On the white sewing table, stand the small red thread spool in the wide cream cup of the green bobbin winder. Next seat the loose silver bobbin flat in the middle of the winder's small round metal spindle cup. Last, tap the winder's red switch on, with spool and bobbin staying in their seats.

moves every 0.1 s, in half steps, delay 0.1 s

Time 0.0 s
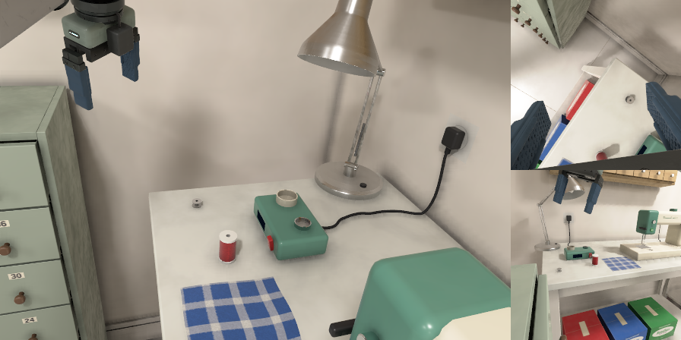C529 R439549403489595530545477586094e437504363

hold
R503504499501490496500
R506508499502476487497
R511516498503458475500
R515524496502438465500
R521530495501422457500
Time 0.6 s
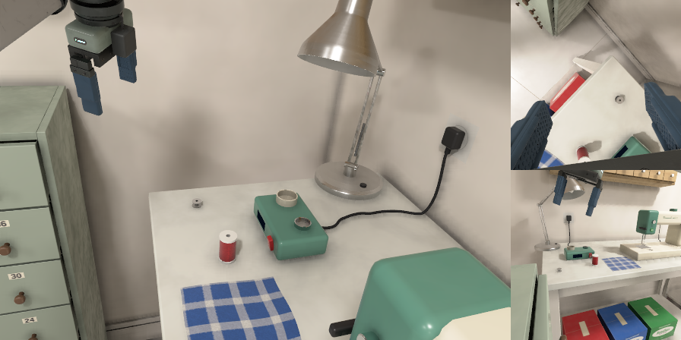C529 R440551402494595530523472593091e436505363

R522532493498414453496
R523532494495410451500
R523530494492410451500
R523530494488412453500
R522532493484412453496
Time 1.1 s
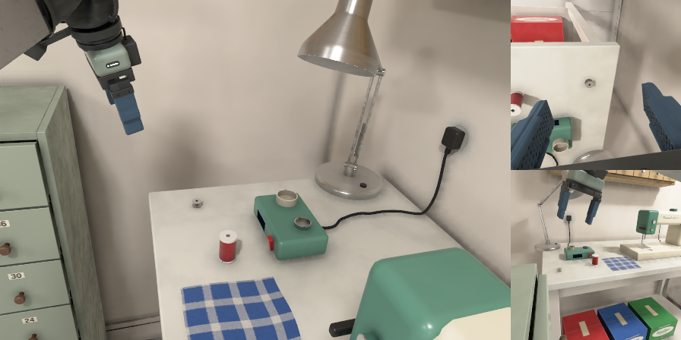C529 R447560401514595529435487575087e431513362

R523532494481412450500
R521530495478412451500
R522530493474412453500
R522530493470414452495
R523530494467416453500
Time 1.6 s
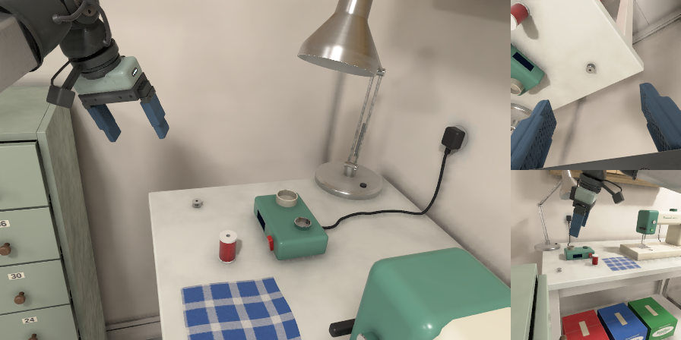C529 R452567399530591527405528512079e428521361

R523530494463418455500
R525530493458416454500
R523528491456418455496
R524526490453420455500
R524524490451422454500
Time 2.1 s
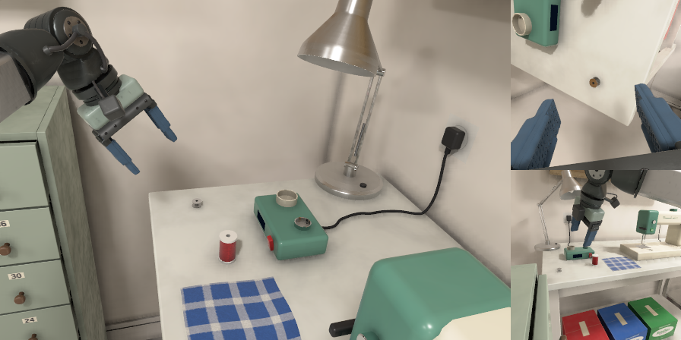C529 R458574397547585524441551437074e424531360

R524524490447424457500
R524524490445426457496
R525522488440428456500
R526522487439430458500
R540534477454448468500
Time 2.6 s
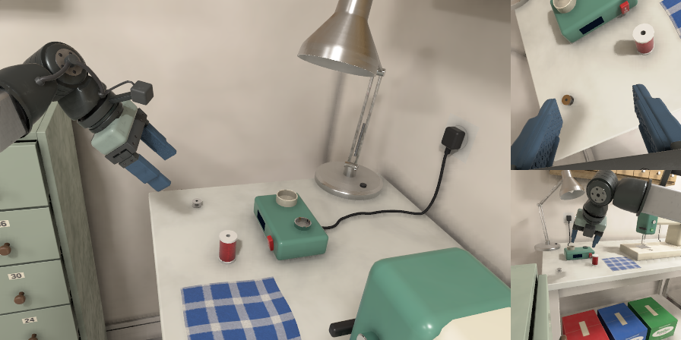C529 R464581395563575521512517402070e422542359

R563550461477476484500
R574556449
R576548446
R561534454
R540524470
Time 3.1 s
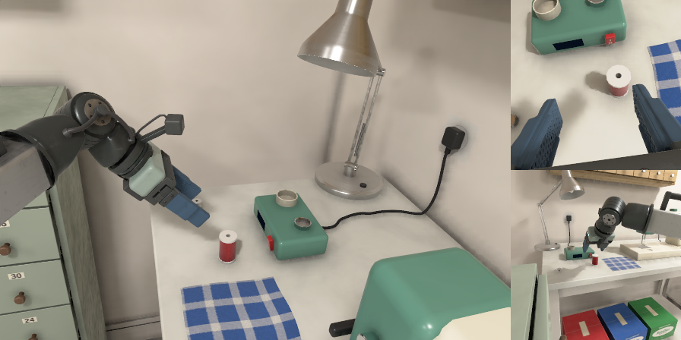C529 R481592384567571521530500404070e432554350

R521512483500500500500
hold
hold
hold
R500502500500500500493
R509512501
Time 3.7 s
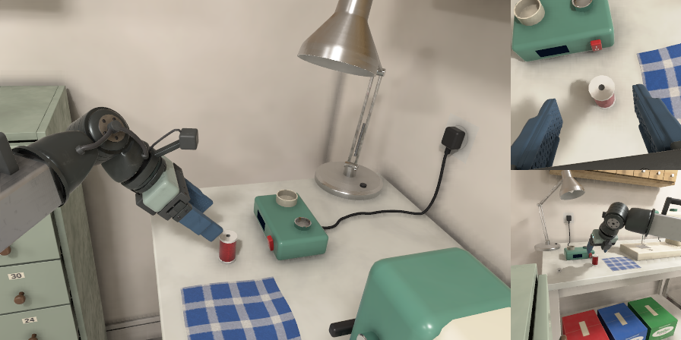C529 R485594380567571521530500405070e437557345

R520526502500500500486
R527534504
R527536504500500500488
R527534504
R527532504500500500496
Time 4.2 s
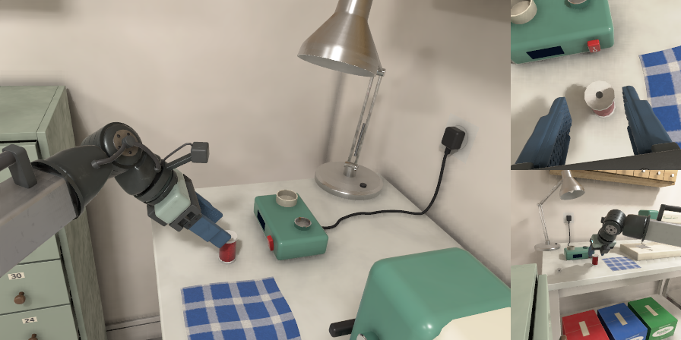C529 R489601381567571521530500405049e441562346

R522530503
R516522501
R510512500
hold
hold
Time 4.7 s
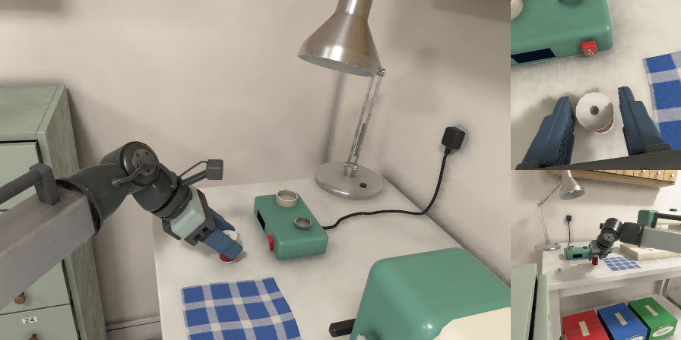C529 R494607382567571521530500405045e445568347

R500500500500500500479
hold
hold
hold
hold
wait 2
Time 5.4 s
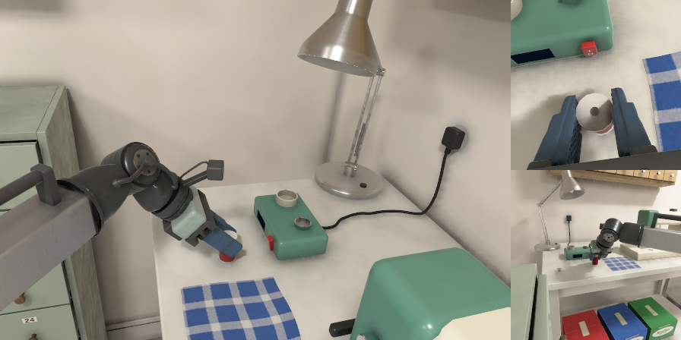C529 R494607382567571521530500405031e446568347

hold
hold
R500500500500500500490
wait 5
R501478503500498500500
R504452508500496500500
R509424516500494500500
R516416526500492500500
R530426548500490500500
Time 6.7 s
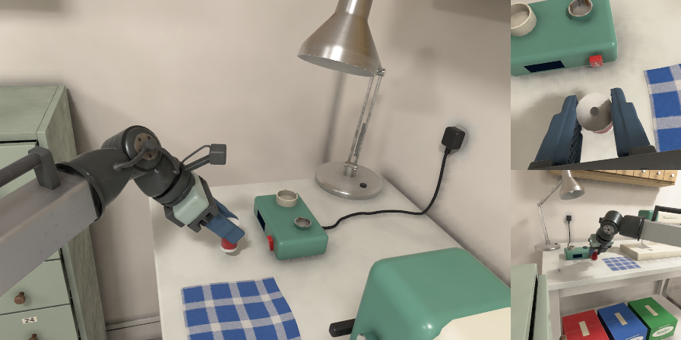C529 R495599383566571522532500405031e447560348

R546448568500490500500
R553474585500490500500
R556494587500492500500
R550504578500494500500
R544504567501494498500
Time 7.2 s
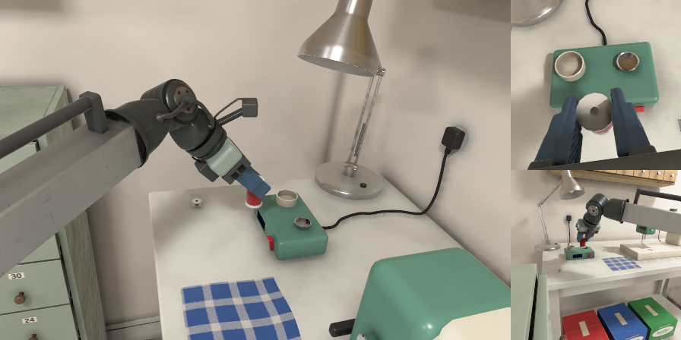C529 R506587400564572528540500408031e459550362

R530502548501494498500
R518502530
R508500513
hold
hold
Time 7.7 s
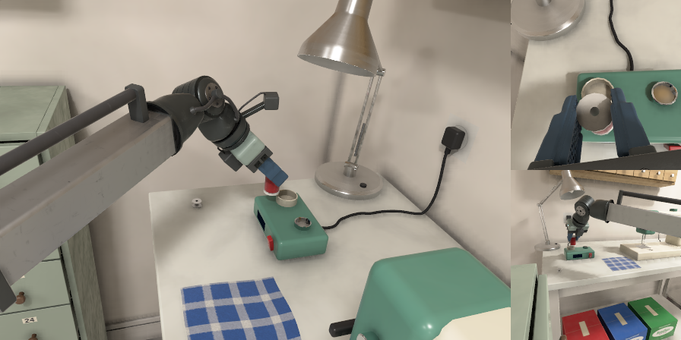C529 R514588411564571530543500410031e466551372

hold
R516500509
R533502515
R542506519
R536512518
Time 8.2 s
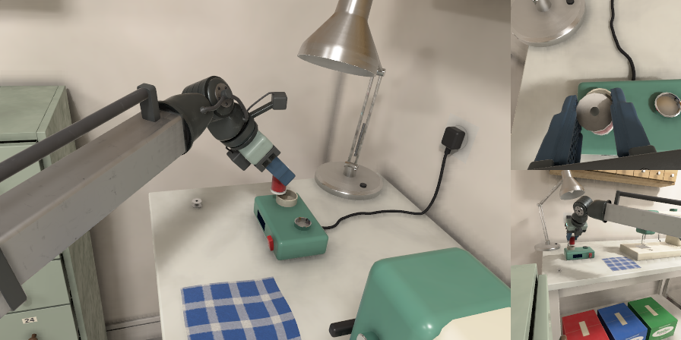C529 R519588414564571530543500410031e471551375

R524520511
R511526505
R503526499
R501524498500500500518
R500514500
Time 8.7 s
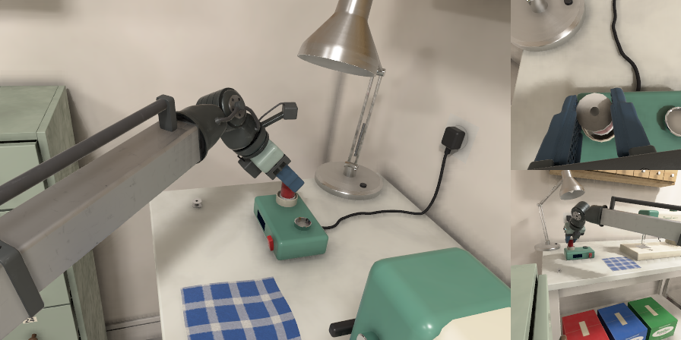C529 R522594415564571530543500410031e474555376

hold
hold
hold
hold
hold
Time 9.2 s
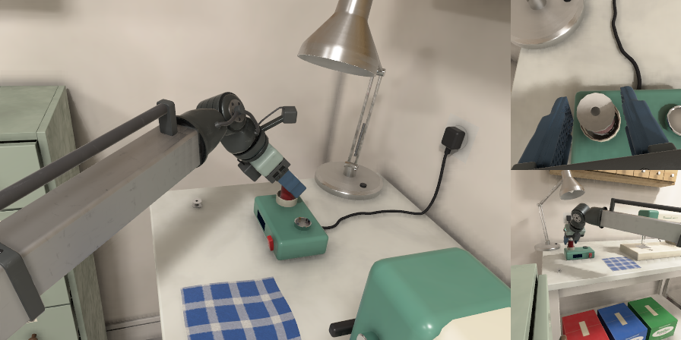C529 R522595415564571530543500410049e474557376

hold
R482486490
R461472483
R435464477
R420472482
R407496494
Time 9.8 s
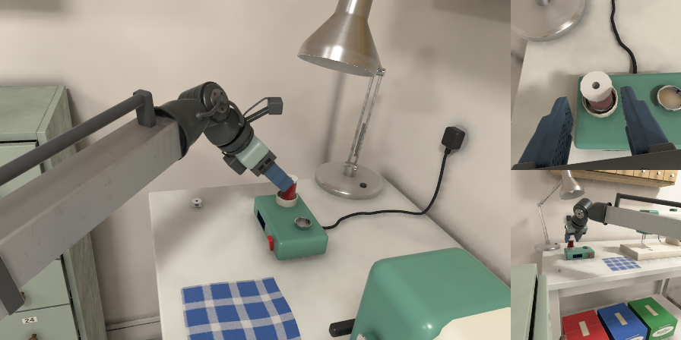C529 R510589412564571530543500410049e463552372

R407524511501500498500
R404540524
R405544525501500498503
R408544524
R405544525501500498500
